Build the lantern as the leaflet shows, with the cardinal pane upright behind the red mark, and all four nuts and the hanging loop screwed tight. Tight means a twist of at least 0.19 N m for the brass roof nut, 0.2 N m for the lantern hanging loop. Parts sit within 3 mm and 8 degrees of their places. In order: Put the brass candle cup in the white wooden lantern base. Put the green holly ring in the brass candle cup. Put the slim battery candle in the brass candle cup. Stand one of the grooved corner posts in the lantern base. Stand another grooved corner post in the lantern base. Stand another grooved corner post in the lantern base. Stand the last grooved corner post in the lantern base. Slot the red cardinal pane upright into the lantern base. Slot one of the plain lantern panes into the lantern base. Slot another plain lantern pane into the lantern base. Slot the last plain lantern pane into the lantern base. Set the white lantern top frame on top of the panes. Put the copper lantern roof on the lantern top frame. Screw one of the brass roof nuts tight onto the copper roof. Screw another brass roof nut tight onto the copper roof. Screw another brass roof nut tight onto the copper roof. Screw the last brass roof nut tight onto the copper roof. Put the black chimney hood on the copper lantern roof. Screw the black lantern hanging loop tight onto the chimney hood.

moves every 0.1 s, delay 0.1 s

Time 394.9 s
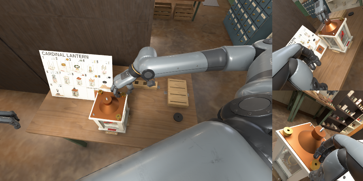C558 R484633331496600500403496477031t516523624i526570625m506570624r487541566e591563317 L390607278499600500439499421044t517484623i526423625m506423625r487460566e386529181 E477557

hold
hold
hold
R500501500t501504500i500497500m500498500
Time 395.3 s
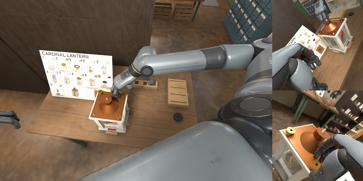C558 R484633331496600499403496475031t516523624i526570625m506570624r487540567e591563317 L390607278499600500439499421044t517484623i526423625m506423625r487460566e386529181 E477557

R501502500501500499500t501506500i499494500m500495500
hold
Rt500505500i499494500m500495500
Rt500504500i500499500m500495500
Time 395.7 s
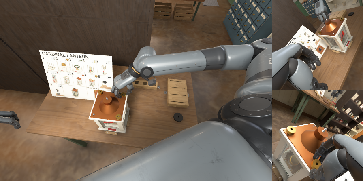C558 R485633331497600500403497475020t517529624i525566625m506565624r487540567e591563317 L390607278499600500439499421044t517484623i526423625m506423625r487460566e386529181 E477557

R501500500500501500500t500504500m500495500
R501500500500502500500t500506498i499494498m500498499
R501500500500504500500t502520493i499486496m500492496r500500498
R500500500500509500500t503528488i498481494m500487493r500500497
